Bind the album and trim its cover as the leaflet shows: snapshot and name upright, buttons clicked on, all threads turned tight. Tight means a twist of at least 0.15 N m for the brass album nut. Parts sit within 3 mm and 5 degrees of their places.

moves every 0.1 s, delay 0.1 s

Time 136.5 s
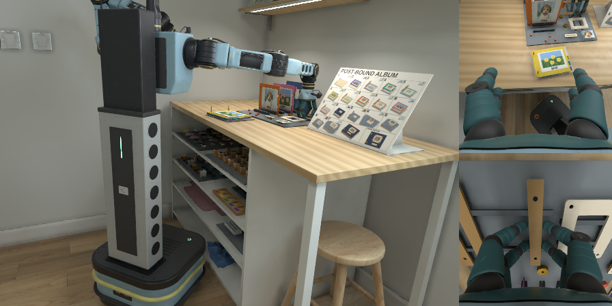C517 R599567645500600500413500450019t519482632i519517631m481517631r481483631e550505587 L460506654563573526539499408112t518566631i519434631m481434631r481566631e354446661

Rt500504498i500497499m500496498r500505498
Rt500508497i500490496m500489495r500512495
Rt500512495i500482492m500482492r500520491
R498498499i500481492m500481492r500520491
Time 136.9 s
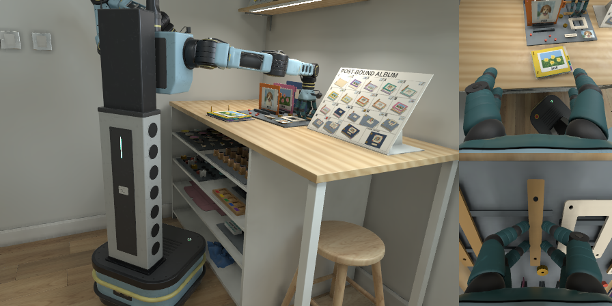C517 R599567645500600500413500450015t519484631i519516630m481515630r481484631e550505587 L460506654563573526539499408112t518566631i519434631m481434631r481566631e354446661

R498487499i500482492
R497472499r500519492
R492454501500496499500
R484442502500491500500
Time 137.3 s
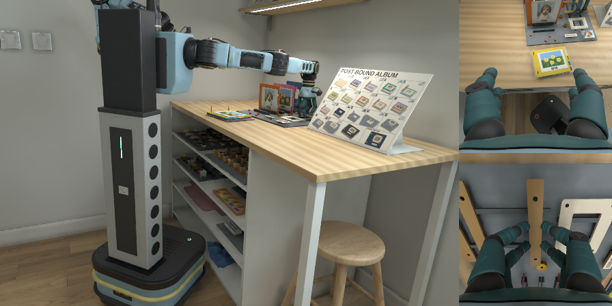C517 R598560645500600500414500450015t519485630i519515630m481515630r481484631e550503585 L460506654563573526539499408112t518566631i519434631m481434631r481566631e354446661

R474436504500485500500
R465437506500481500500
R458443507500477500500
R454452508500475500500
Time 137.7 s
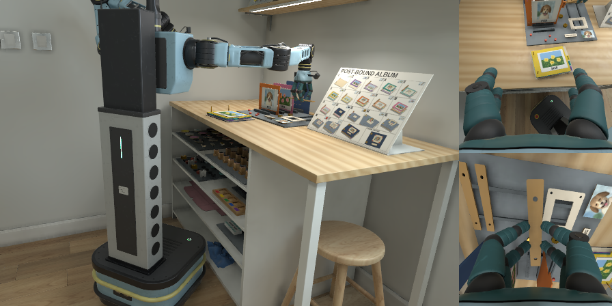C517 R589541647501600500424501435014t519485630i519515630m481515630r481485631e551498581 L460506654563573526539499408112t518566631i519434631m481434631r481566631e354446661

R450463509499474501500e499489494
R448473509499474501500
R445483509499474501500
R444490510500474501500
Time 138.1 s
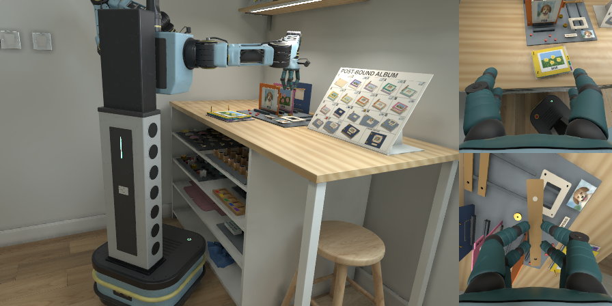C517 R574531651501600500446500416014t519485630i519515630m481515630r481485631e551495579 L460506654563573526539499408112t518566631i519434631m481434631r481566631e354446661

R442494510500474501500
R442497510500474501500
R441499510499474501500
R441499511499474501500
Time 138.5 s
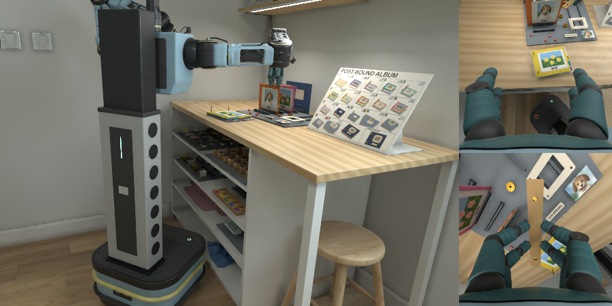C517 R558530654501600500468501405014t519485630i519515630m481515630r481485631e551495580 L460506654563573526539499408112t518566631i519434631m481434631r481566631e354446661

R441499511500474501500
R441499511500473501500
R441500510500473501500
R441500510500473501500
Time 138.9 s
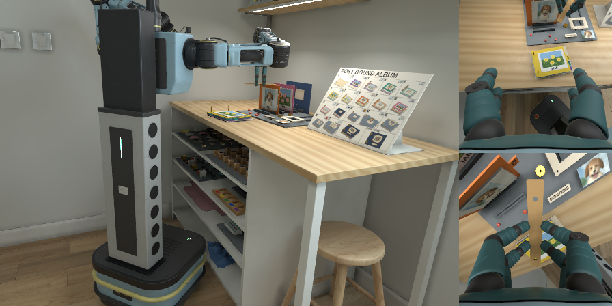C517 R538530658501600500500500400014t519485630i519515630m481515630r481485631e550495585 L460506654563573526539499408112t518566631i519434631m481434631r481566631e354446661

R441501510500474501500e494497524
R441503511500474501500
R440509511500474501500
R439516511500475501500
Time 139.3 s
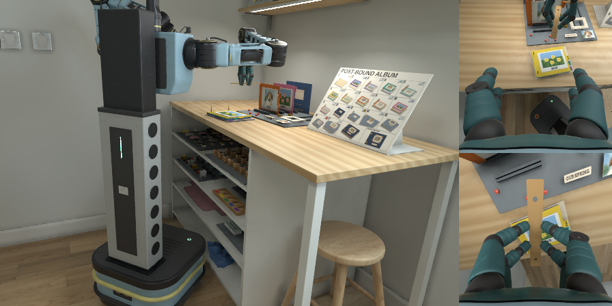C517 R519531662501600500529500404014t519485630i519515630m481515630r481485631e548494594 L460506654563573526539499408112t518566631i519434631m481434631r481566631e354446661

R440528510500477501500
R443539510500479501500
R449548509500482501500
R456551507500486501500
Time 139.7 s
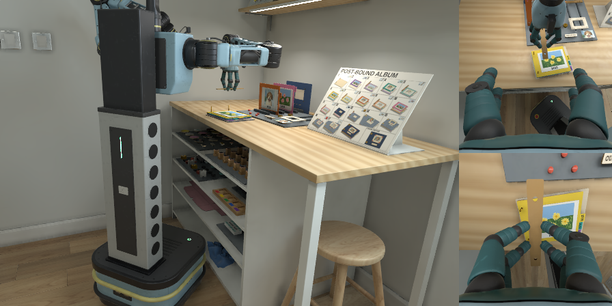C517 R501542666501600499551499414014t519485630i519515630m481515630r481485631e544498604 L460506654563573526539499408112t518566631i519434631m481434631r481566631e354446661

R470547504500491501500
R482539502501495501500
R492526500
R497514499501499500500
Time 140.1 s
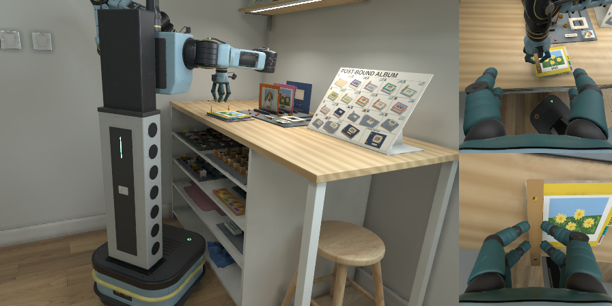C517 R494554667500600499557499418014t519485630i519515630m481515630r481485631e542503608 L460506654563573526539499408112t518566631i519434631m481434631r481566631e354446661

hold
hold
hold
hold
hold
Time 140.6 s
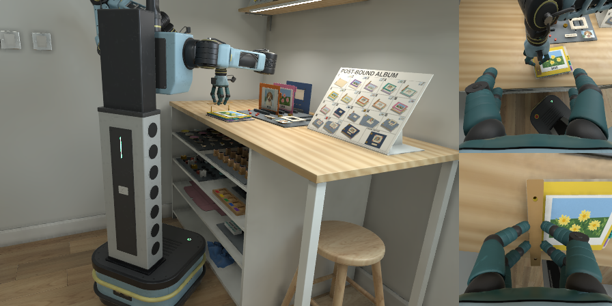C517 R494556667500600500558500418014t519485630i519515630m481515630r481485631e542504608 L460506654563573526539499408112t518566631i519434631m481434631r481566631e354446661

hold
R500500499
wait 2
R500504500
R500508500499500501500
R500511500
R500511500
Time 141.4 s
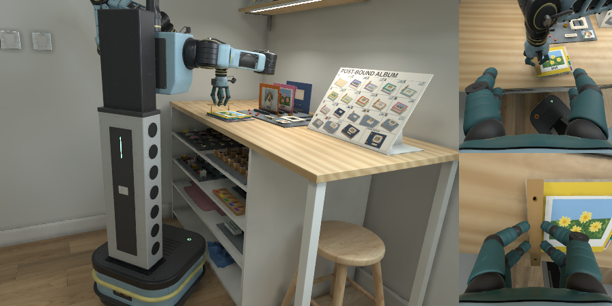C517 R494559667499600499558499418014t519485630i519515630m481515630r481485631e542505608 L460506654563573526539499408112t518566631i519434631m481434631r481566631e354446661

R499514500
R499516499
R500513499
hold
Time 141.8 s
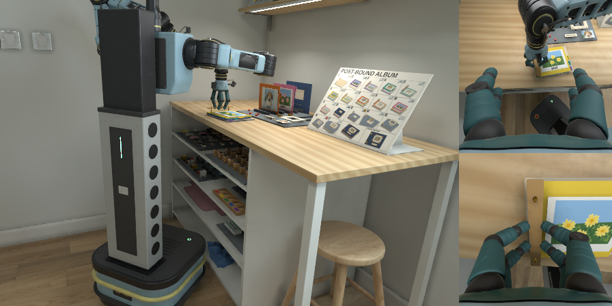C517 R494563667499600498558499418014t519485630i519515630m481515630r481485631e541507608 L460506654563573526539499408112t518566631i519434631m481434631r481566631e354446661

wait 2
Rt500508497i500486494m500486494r500514494
Rt500503499i500495498m500495498r500505498
Rt500499500i500501500m500501500r500499500
Rt500497500i500503500m500503500r500497500
Rt500495500i500505500m500505500r500495500
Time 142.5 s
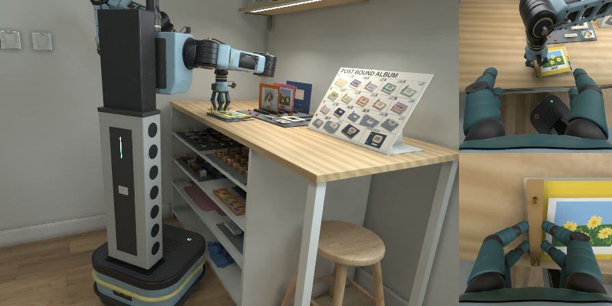C517 R494564667499600499558500418017t519483631i519517630m481517631r481483631e541507608 L460506654563573526539499408112t518566631i519434631m481434631r481566631e354446661

Rt500493500i500507500m500507500r500493500
R499500499
Rr500497500
R499497499
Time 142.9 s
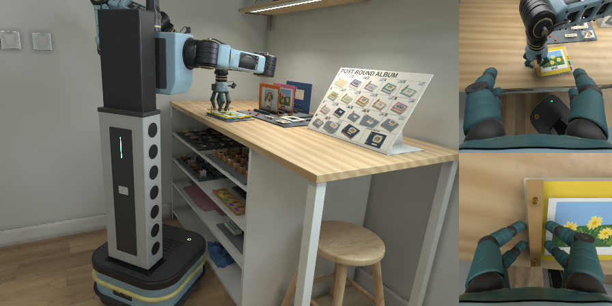C517 R494564667499600499558499418031t519476631i519524630m481523631r481476631e541508607 L460506654563573526539499408112t518566631i519434631m481434631r481566631e354446661

R499486500
R501473501500501501500
R506464506501506504500
R512462511501512508500e505486494
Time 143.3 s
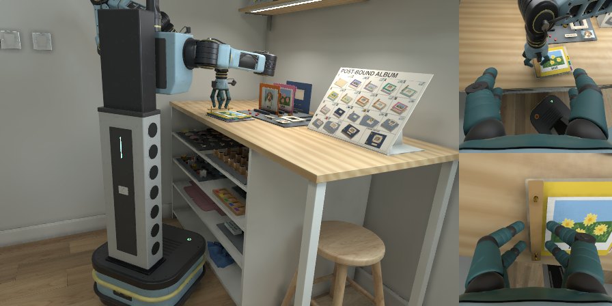C517 R494558668498600499556500417032t519476631i519524630m481524631r481476631e542505607 L460506654563573526539499408112t518566631i519434631m481434631r481566631e354446661

R517469516502517511500e505489493
R519477518502519513500
R517486516502517512500
R514491513501513509500
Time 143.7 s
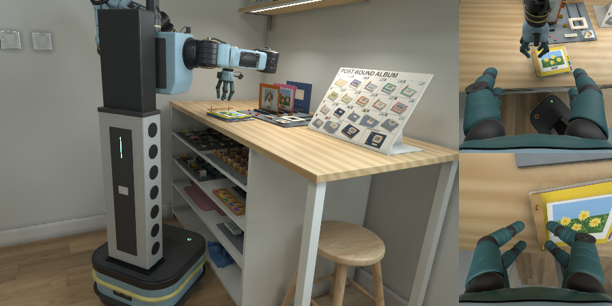C517 R499550673487599502542507409032t519476631i519524630m481524631r481476631e543503605 L460506654563573526539499408112t518566631i519434631m481434631r481566631e354446661

R509495508501508506500
hold
hold
R500499499500501500500
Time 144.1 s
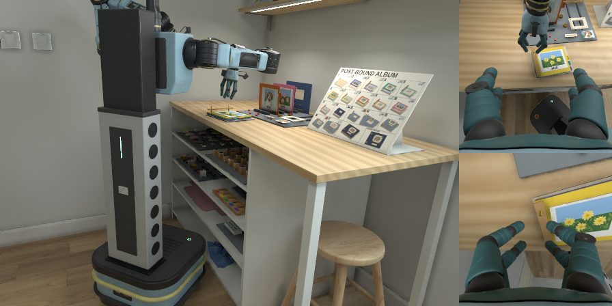C517 R502548675480598504532511406032t519476631i519524630m481524631r481476631e544503604 L460506654563573526539499408112t518566631i519434631m481434631r481566631e354446661

R499499499
hold
hold
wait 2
B499497495
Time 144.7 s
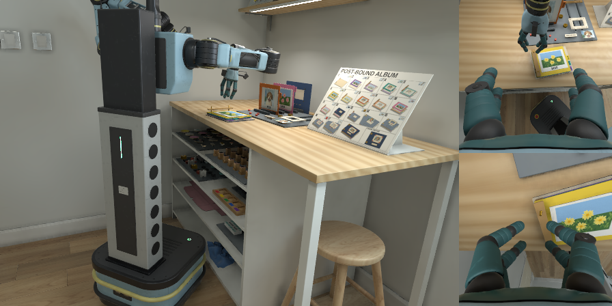C517 R502548675480598504532510406032t519476631i519524630m481524631r481476631e544503604 L460506654563573526539499408112t518566631i519434631m481434631r481566631e354446661

B495490482
B489481465
B484472450
B482468442
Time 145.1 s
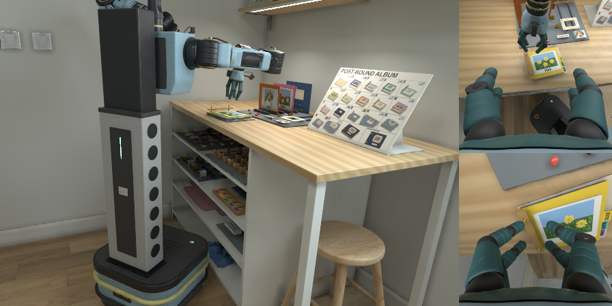C517 R515548661481598506523510403032t519476631i519524630m481524631r481476631e551503584 L471506644566573520530499405112t518566631i519434631m481434631r481566631e368446660

B482468441
B484471448
B488479462
B493489479
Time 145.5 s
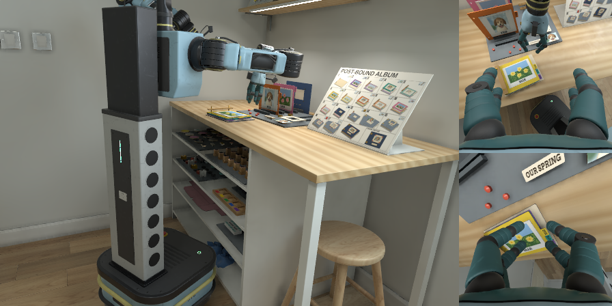C517 R536548632482598509507511401032t519476631i519524630m481524631r481476631e558503553 L489506622567573510515500401112t518566631i519434631m481434631r481566631e388446656

hold
hold
hold
hold
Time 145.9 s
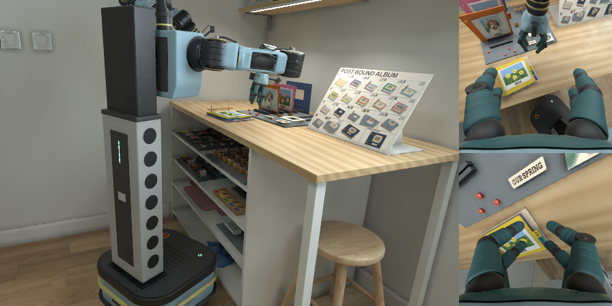C517 R536548632482598509506510401032t519476631i519524630m481524631r481476631e558503551 L489506622568573509514499401112t518566631i519434631m481434631r481566631e390446655

hold
hold
hold
hold
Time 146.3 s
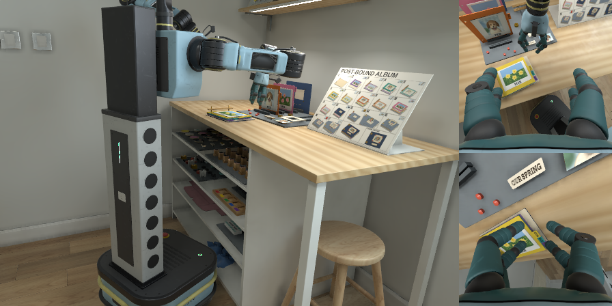C517 R536548631482598509506511401032t519476631i519524630m481524631r481476631e558503551 L490506621568573509514500401112t518566631i519434631m481434631r481566631e390446655

hold
hold
R500499499r500501500
R503498502501503502500t500504500i500496500m500496500r500504500
R508496505502507505500
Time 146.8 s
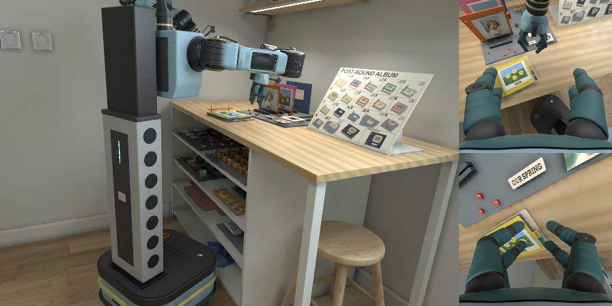C517 R536548631482598509506510401032t519476631i519524630m481524631r481477631e558503551 L490506621568573509514499401112t518566631i519434631m481434631r481566631e390446655

R514493508503512508500t500504500m500496500r500504500
R518491510504516510500t500503500i500497500m500496500r500503500
R521490512505519511500t500503499i500496499m500495499r500505499
R522490512505520512500t500510497i500485495m500485495r500516495
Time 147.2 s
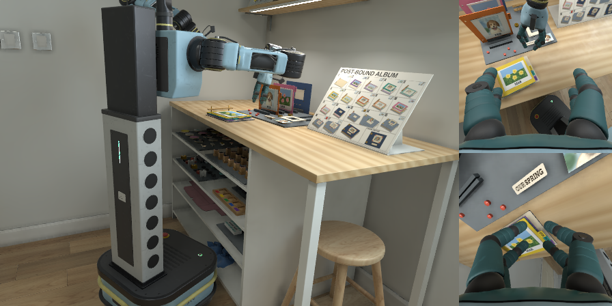C517 R540546634475596515492513401023t519481631i519520630m481519631r481481631e558504550 L490506621568573509514499401112t518566631i519434631m481434631r481566631e390446655

R523489513506520512500t500502500i500496500m500496499r500504499
R523489513506520512500t500507498i500489497m500489496r500511496
R523489513506520512500t500496502i500506503m500507503r500492503
R523490513506520512500t500496502
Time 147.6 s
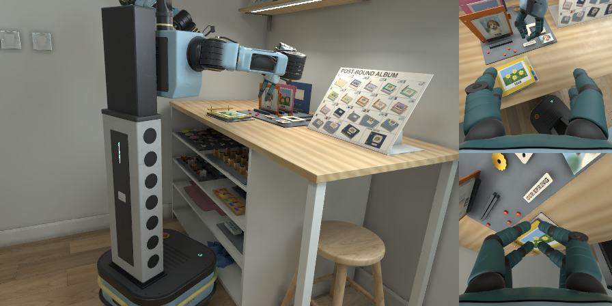C517 R548543639467591527469517407006t519487629i519510628m481509628r481491628e558504548 L490506621568573509514499401112t518566631i519434631m481434631r481566631e390446655

R523489513506520512500
R523489513506520512500i500504501
R522489513505520513500
R522490513505521513500
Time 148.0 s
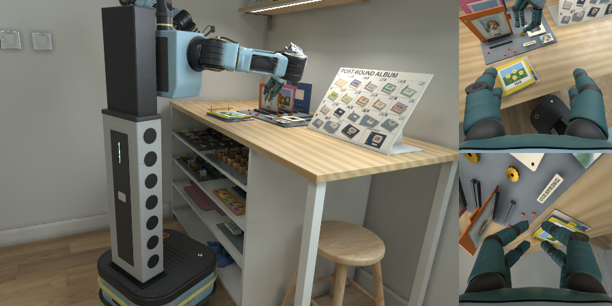C517 R555539643463584540447516417019t519483631i519517631m481517631r481483631e558505547 L490506621568573509514499401112t518566631i519434631m481434631r481566631e390446655

R522490514506521513500
R522489514506520512500
R522489513506520512500
R522489513506520512500
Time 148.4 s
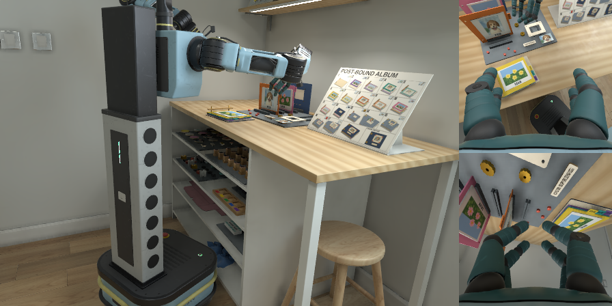C517 R563536648462575554428511432019t519482631i519518631m481518631r481482631e558506547 L490506621568573509514499401112t518566631i519434631m481434631r481566631e390446655

R521492513506520512500
R520495514506519513500
R516505515508517513500
R511516515510514512500
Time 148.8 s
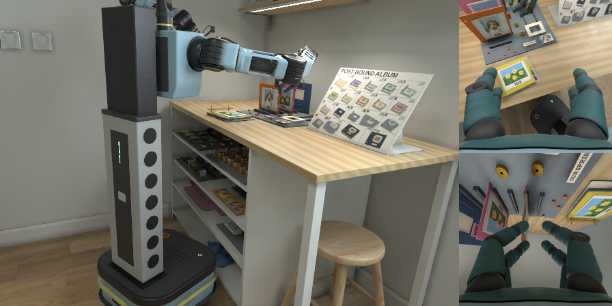C517 R569533652464567565415505448019t519482631i519518631m481518631r481482631e558508547 L490506621568573509514499401112t518566631i519434631m481434631r481566631e390446655

R505524513511509509500
R500526510510505506500
R498520506
hold
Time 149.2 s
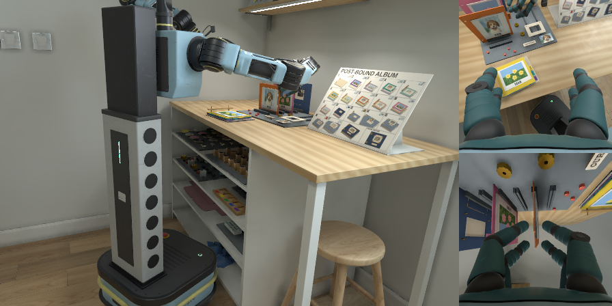C517 R572540657465555576409500458019t519482631i519518631m481518631r481482631e557515547 L490506621568573509514499401112t518566631i519434631m481434631r481566631e390446655

hold
R498501500501500500500
hold
hold
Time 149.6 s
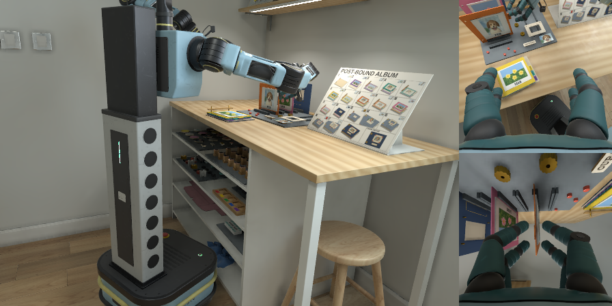C517 R572542658465553577409500459019t519482631i519518631m481518631r481482631e557516547 L490506621568573509514499401112t518566631i519434631m481434631r481566631e390446655

L503504509499498503500
L507509520497495507500
L512515534495492513500
L516520545493490516500
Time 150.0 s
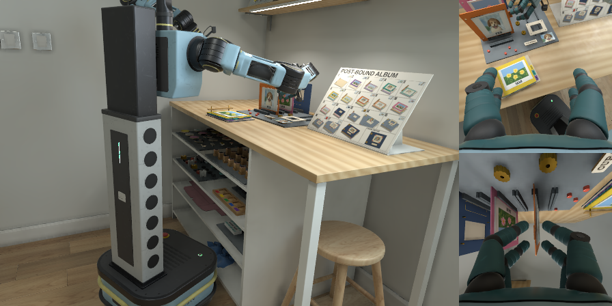C517 R572542658465553577409500459019t519482631i519518631m481518631r481482631e557516547 L491508625564576510517498401112t518566631i519434631m481434631r481566631e393447657

L515525553493488518500
L512529557493488519500e528515516
L506533559493487520500e526517515
L500536560493488520500e524519515
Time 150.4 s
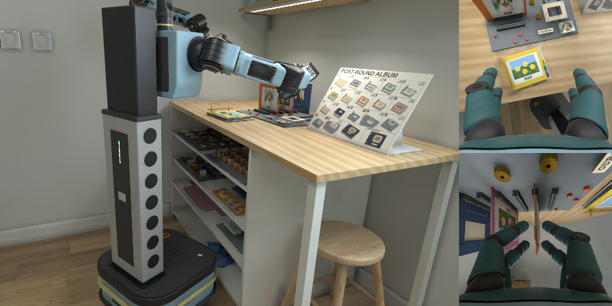C517 R572542658465553577409500459019t519482631i519518631m481518631r481482631e557515546 L496516642546588510530495405112t518566631i519434631m481434631r481566631e401452663

L494539559493488519500e521521515
L489541559493488519500
L484542557493488518500
L479543554493488518500
